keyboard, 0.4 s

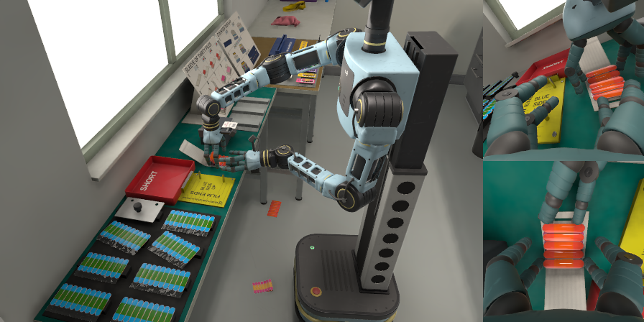R -127 852 1165, 5 100 -1, -20 0 -98, 92, tips 18 -54 131, 19 54 131, -19 38 131, -19 -38 131. L -87 822 1083, -98 16 10, 15 40 90, 103, tips 19 88 118, 19 -31 131, -19 -15 131, -19 65 132. Base. Camera 1675, -2 60 80, 100 3 0

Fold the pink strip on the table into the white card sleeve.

R> a5 f5 w1 j1
